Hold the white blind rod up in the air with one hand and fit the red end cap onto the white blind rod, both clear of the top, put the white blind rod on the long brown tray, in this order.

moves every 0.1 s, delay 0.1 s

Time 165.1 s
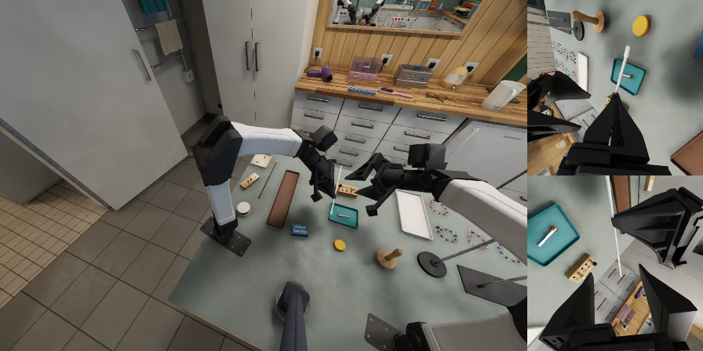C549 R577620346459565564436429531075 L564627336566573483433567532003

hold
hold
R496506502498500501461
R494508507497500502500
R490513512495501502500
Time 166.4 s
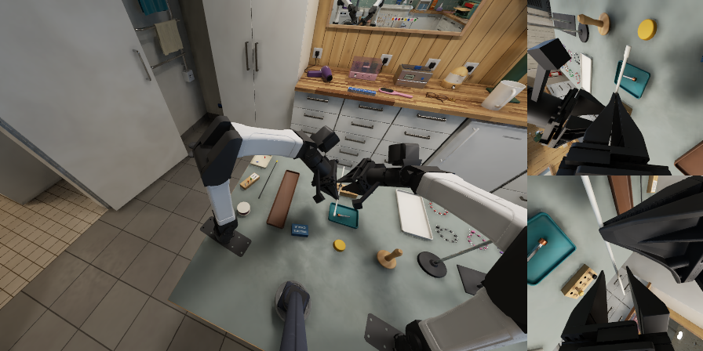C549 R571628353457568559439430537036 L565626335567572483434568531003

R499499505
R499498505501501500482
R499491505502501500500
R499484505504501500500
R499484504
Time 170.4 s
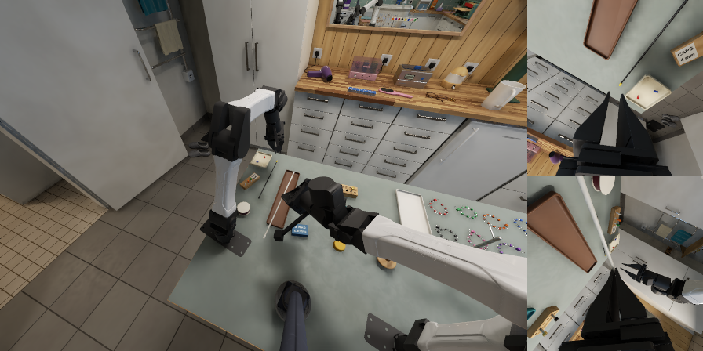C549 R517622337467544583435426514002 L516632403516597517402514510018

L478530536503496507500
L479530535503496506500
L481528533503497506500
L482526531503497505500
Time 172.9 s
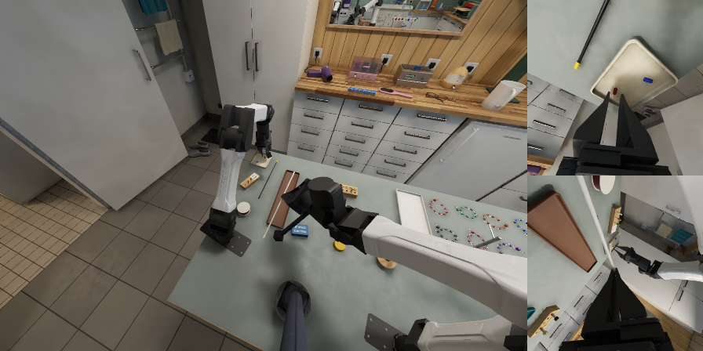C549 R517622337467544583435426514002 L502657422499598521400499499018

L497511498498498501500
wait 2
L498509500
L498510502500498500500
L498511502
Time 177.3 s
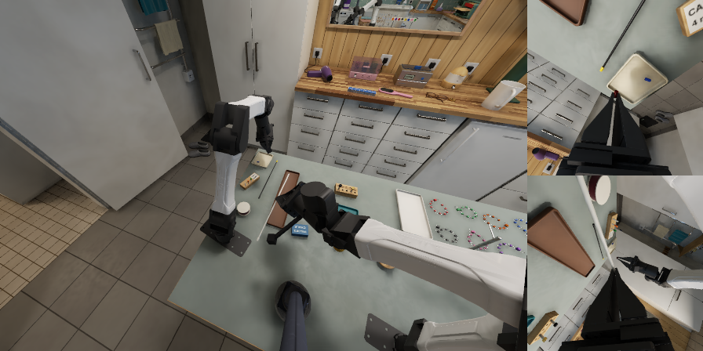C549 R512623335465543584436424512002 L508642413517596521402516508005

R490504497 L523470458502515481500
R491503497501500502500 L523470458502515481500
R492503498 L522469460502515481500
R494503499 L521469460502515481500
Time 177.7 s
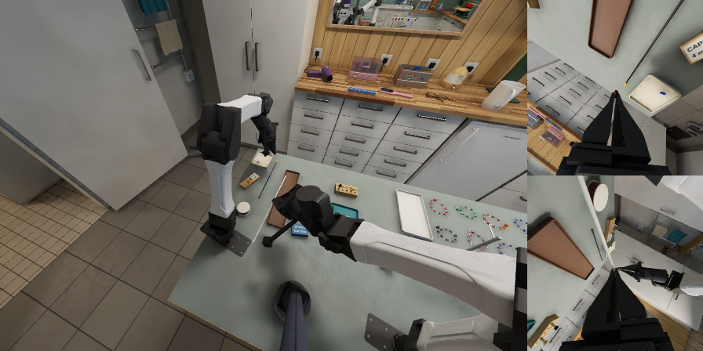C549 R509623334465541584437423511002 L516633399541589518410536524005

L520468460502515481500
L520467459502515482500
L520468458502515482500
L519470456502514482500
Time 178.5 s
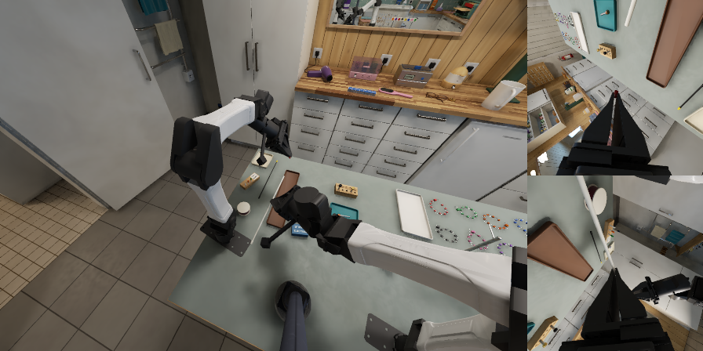C549 R508623333464541584438423511002 L528613372577564502444566550005

L501493474500505493500
L501495481500504495500
L501496489
hold
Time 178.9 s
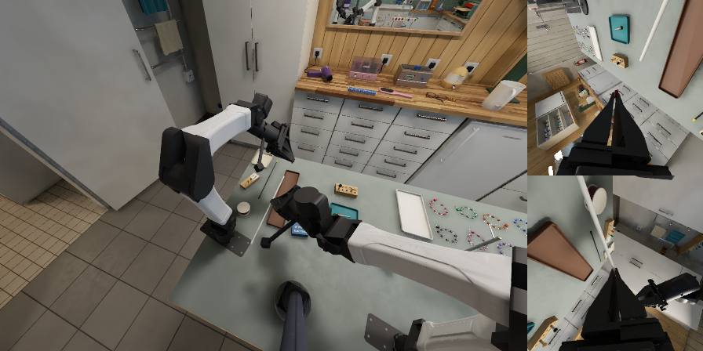C549 R508623333464541584438423511002 L529610363582557496453571553005

hold
L497502496501501499500
L493505495
L490509492501502499500
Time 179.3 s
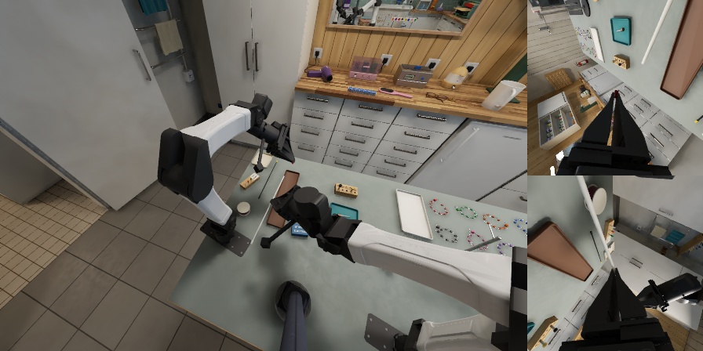C549 R508623333464541584438423511002 L529610363582557496454571554005

L489512491
L487515490501502500500
L488514489
L490510490
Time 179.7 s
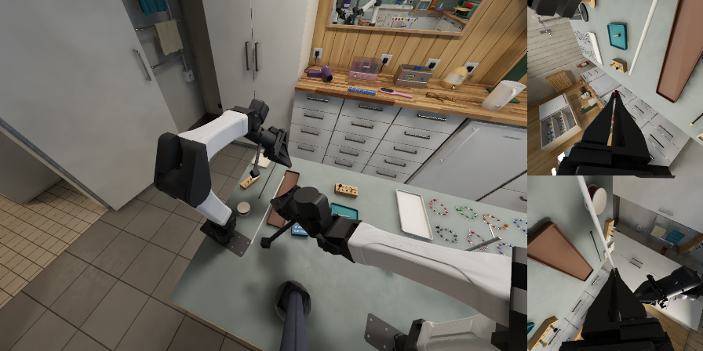C549 R508623333464541584438423511002 L525614360582557495454570555005

L493506492
L496503495
hold
hold
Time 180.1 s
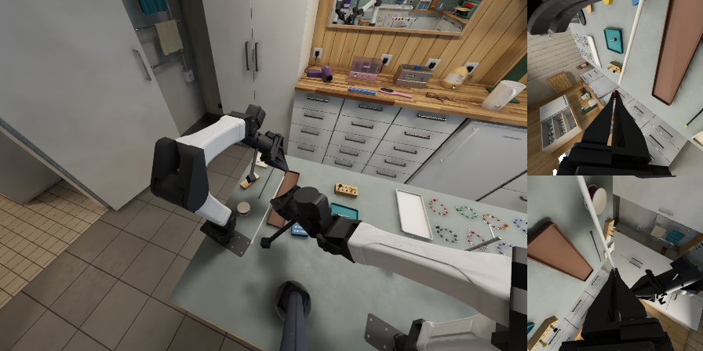C549 R508623333464541584438423511002 L523616358582557495455570556005

hold
R499502500501500499500 L498501497500501500500
R500502500501499498500 L497502496500502501500
R500502500501499497500 L496502495
L496502495499502501500
hold
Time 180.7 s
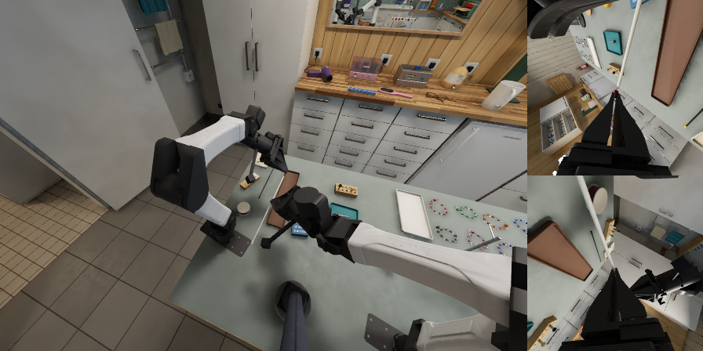C549 R508623333464541584436424510002 L522617357581558494455569556005

R500501501 L498501497
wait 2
L499500498500501500500
R500501500 L498500498
R500502500501499498500
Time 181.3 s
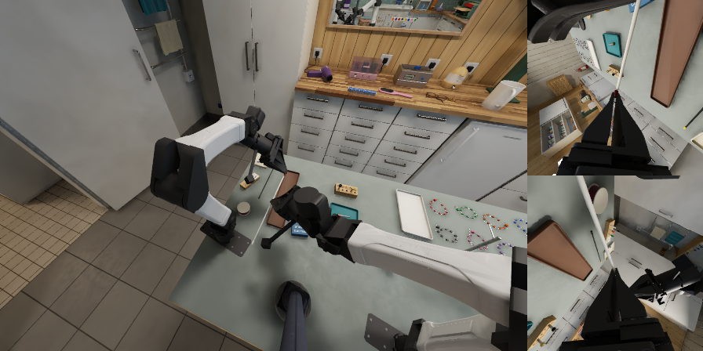C549 R508623333464541584436424510002 L522617356581558493455569557005

hold
hold
R499501500500500500500
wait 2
R499501500 L499499499
R499500500499501501500 L499499499499500500500
R499500500
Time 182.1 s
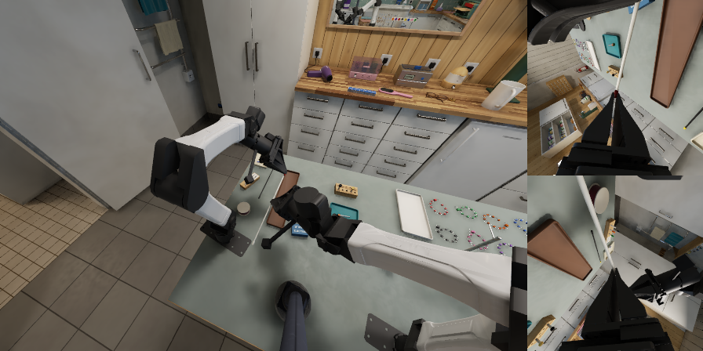C549 R508624333464541584435424509002 L522617356581559493455569557005

L499498499
hold
L500498500500500500500
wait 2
R499500500500500500500
R499501499500499499500 L500499500501501500500
R499501499
hold
R499501499500500499500
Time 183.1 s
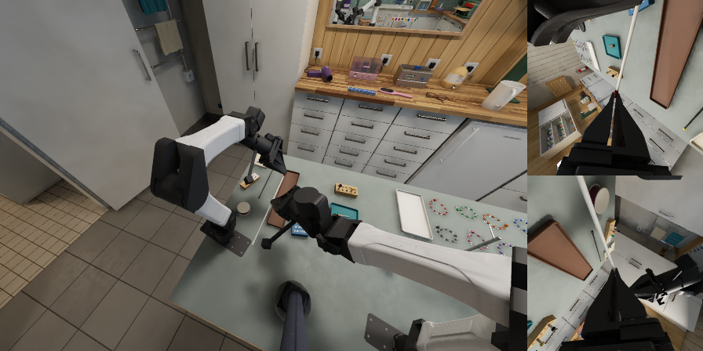C549 R508624333464541584435424509002 L521618356580559492455569557005

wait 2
L499499499
L498500497500501501500
R499501499500499498500 L497500496
L496500497499501501500
hold
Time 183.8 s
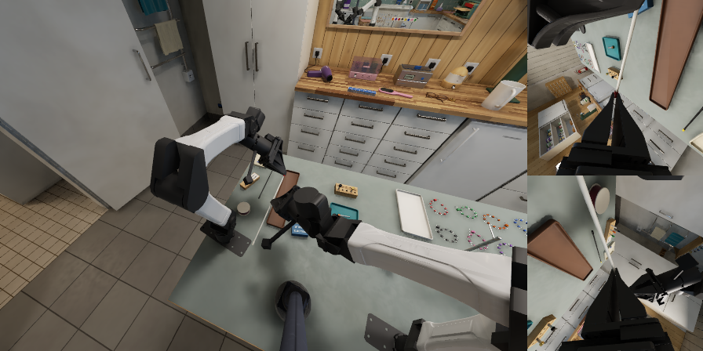C549 R508624333464541584435425509002 L521618355580559491455569557005

hold
R500500500
hold
R500500500501500499500 L499499498
R502496504502502500500 L497500496498499500500
R505492508503504501500 L496501493497497500500
R508487512504506502500 L493503488494496501500
R512482517506508502500 L491507482491497503500
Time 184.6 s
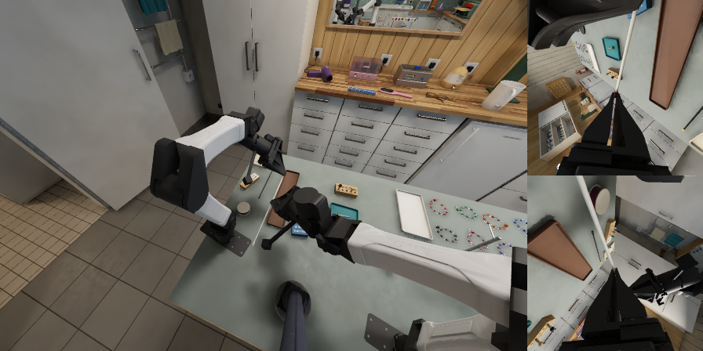C549 R508624333465541584435425509002 L521618355580559491455569557005

R519474525509512503500 L489510475487499505500
R526466533512516504500 L487512468483501507500
R533457540515520506500 L484514462479501509500
R539449547517524507500 L481515456476500511500
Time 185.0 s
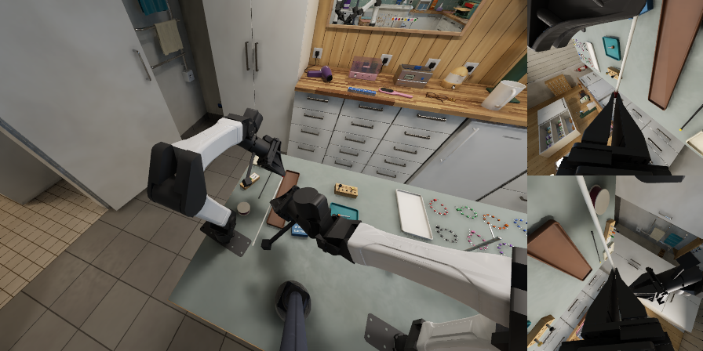C549 R509623334465540585435425509002 L520618353580559492454570555005

R545442552520527508500 L479516450473500512500
R550436557522530509500 L477516445471499512500
R551435558 L477517444
R550435557522530510500 L478518445471499512500
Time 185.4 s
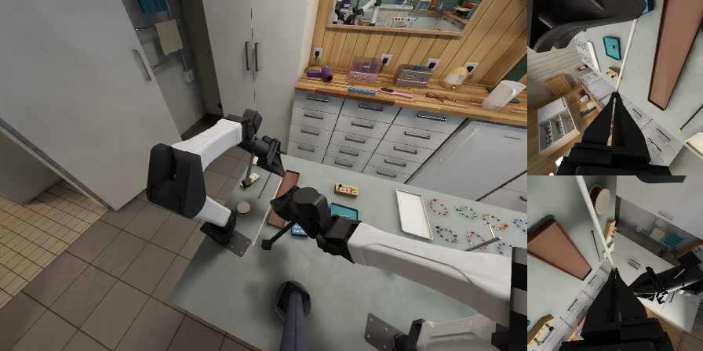C549 R509624334466540585434425509002 L520618352581558492455571554005

R550434558 L479518445471499512500
R550433558 L479517446471500511500
L479517446471500511500
hold
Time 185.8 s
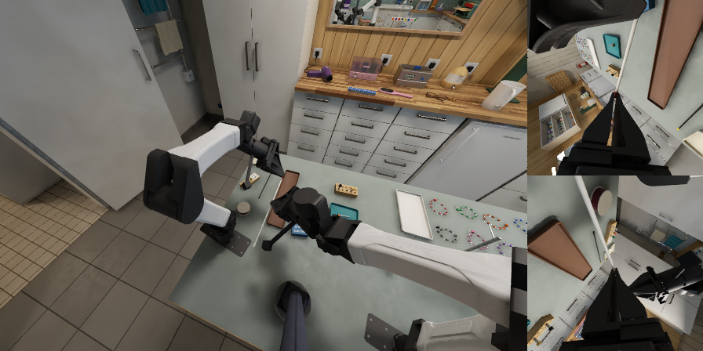C549 R509624334466541584433426509002 L520618352582556495454571553005

hold
L480517446
L480517447471501511500
L480518446
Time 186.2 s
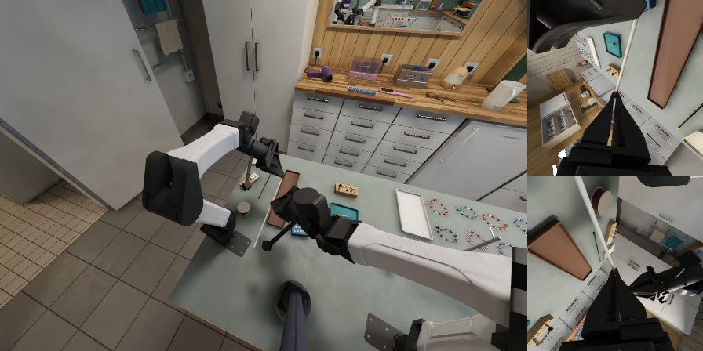C549 R509624334466541584433426509002 L519618352583556496455572553005

L481518446472500511500
L482518446472500511500
L482517446472501510500
hold
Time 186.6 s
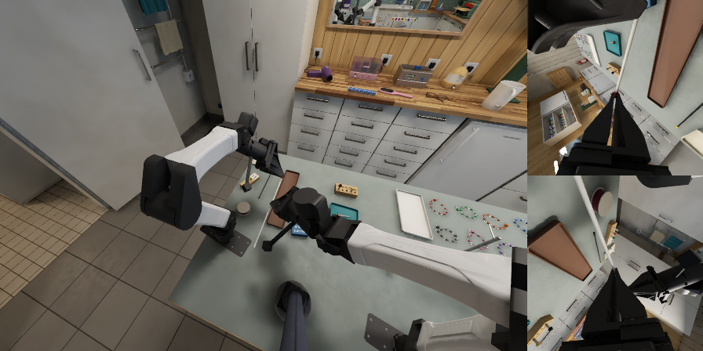C549 R509624334465542584433426509002 L519618352584555498454571553005

hold
L482517445470503512500
L481517445469504513500
L481516445468505514500
L481516445468506514500
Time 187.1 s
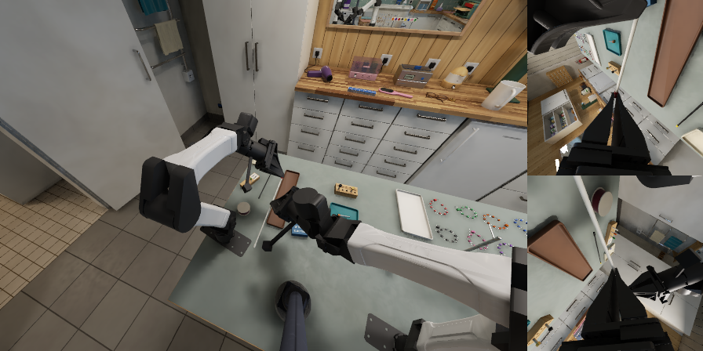C549 R509624334465542584433426509002 L519618352584555499454571553005

L481515447469506514500
L481514448469506515500
L480513448469506515500
L480513448470506516500
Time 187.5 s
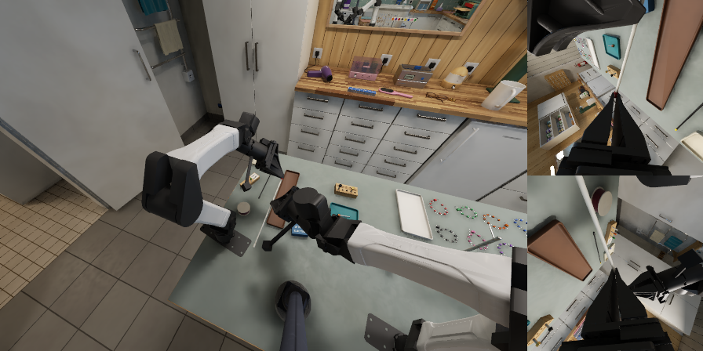C549 R509624334465541584433426509002 L519619351582557494454572552005

L479512448470506516500
L478512448470506516500
hold
hold
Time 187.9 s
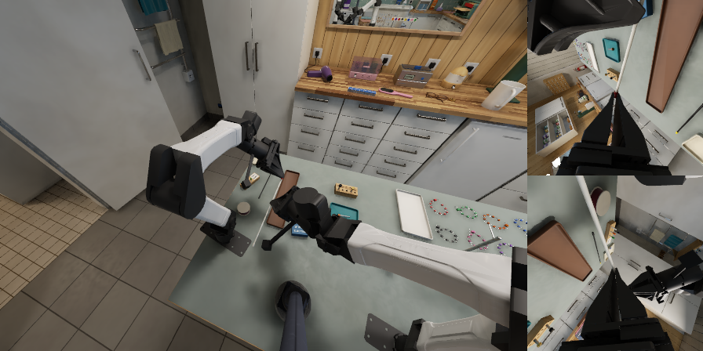C549 R509624334465541584434425509002 L519619351580559490454572552005

R539448546518525508500 L485510462479502511500
R528463534514518505500 L491508477486501507500
R519477521509512503500 L497505489493500503500
R510490508504506501500 L502501500498500501500
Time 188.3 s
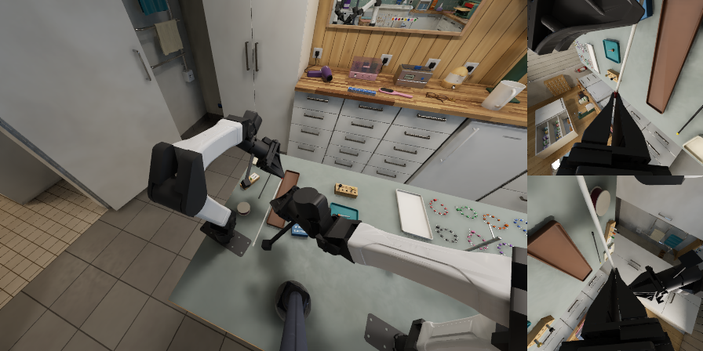C549 R509624334465541584434425509002 L519619352580559490454572552005

R503500498500501500500 L503499505501500500500
R498508490498498499500 L503498507502500500500
R497509489497497499500 L503496507
hold
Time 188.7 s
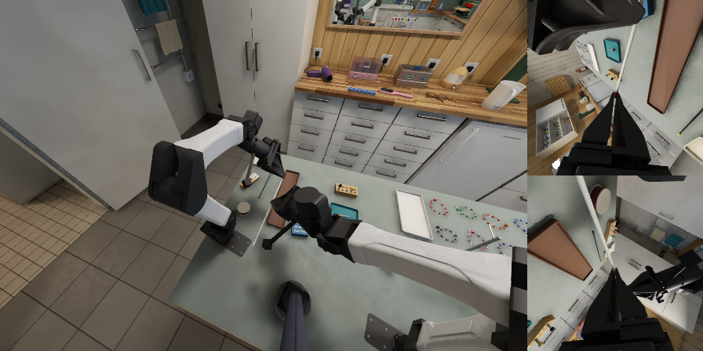C549 R508624333464541583434425509002 L520619353581558490455572553005

L503495507
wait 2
R500507494498499499500 L502496506502499499500
R500506495 L501498505501499499530
L501498504500500500500
L500498504
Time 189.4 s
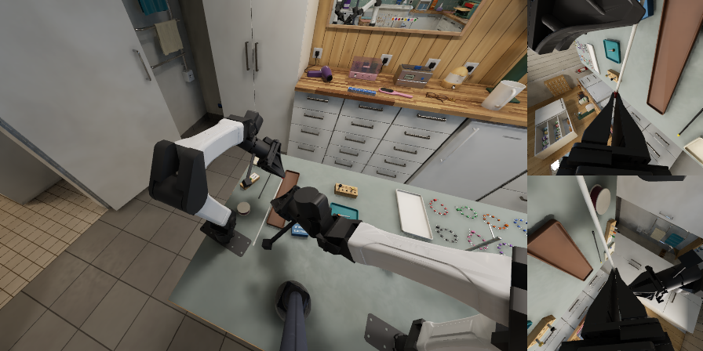C549 R508624333464541583435425509002 L520619353580559490454572552012

L497493507
R500505497 L494489510500500500500
R501505502497499498500 L489486516500500502500
R502506508496499497500 L484487520501500505500
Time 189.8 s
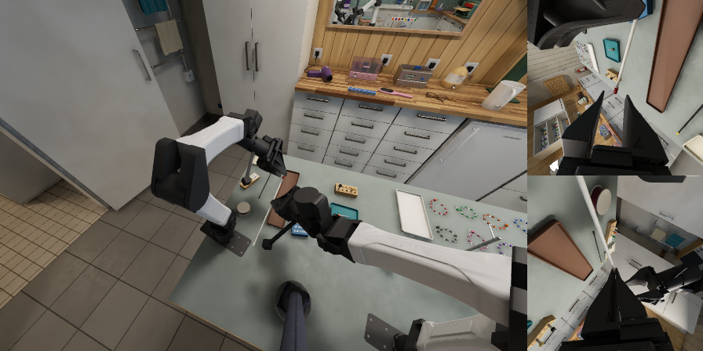C549 R508624333464542583434425509002 L519618355580559490454572552035

R505507516493498495500 L477491522501499509500
R510507524491498493500 L472497524502499513500
R516508532487498490500 L467504525502499517500
R519510537483497489500 L464508525502499519500
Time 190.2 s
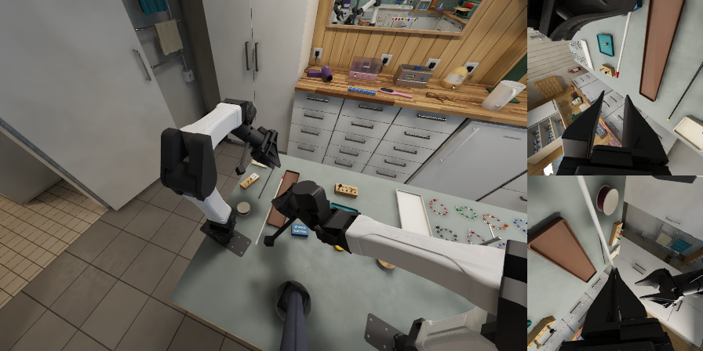C549 R510627337465549579430429513002 L512615361575566491447567552035

R521513539481497488500 L464509523502499519500
R521515538481497488500 L467508520502499517500
R522517536482497488500 L474506515501500513500
R522518535483497489500 L482504511501500509500
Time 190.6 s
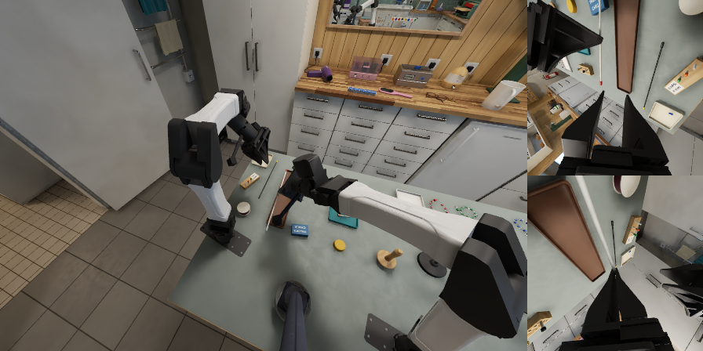C549 R516630349470568567421443523002 L501618368559580492434553553035

R522522533484498490500 L489502507
R521526530485498491500
R517528523488498493500
R513528517491499495500
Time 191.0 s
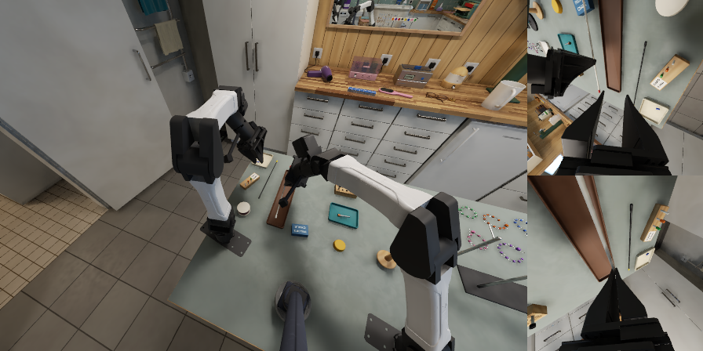C549 R523636361478582552414458530002 L496619370553584493430548553035

R508524511
R505519508496499499500
R503512504
R501507503499499500500
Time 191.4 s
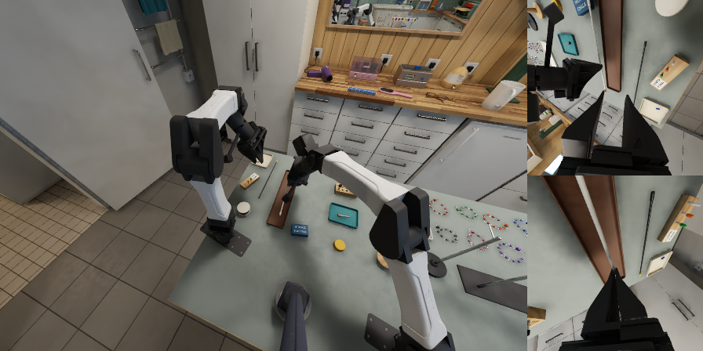C549 R527644365482587546413464533002 L496619370553584493430548553035

hold
hold
R500511502499501498500
R498519502499502497500
R499526504500504496500
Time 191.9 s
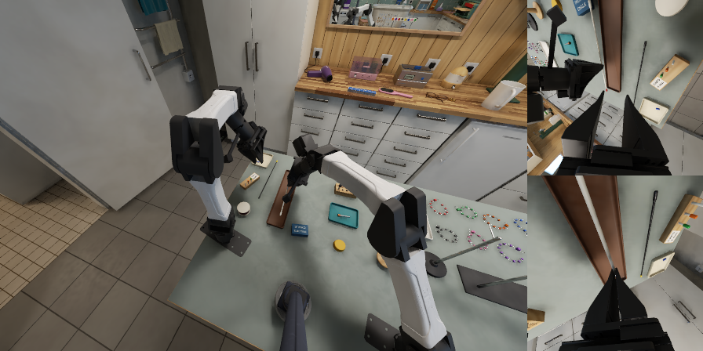C549 R527645365482587545412465533002 L496619370553584493430548553035

R498529505501504495500
R497529503501503495500
R497528501500502496500
R498526499
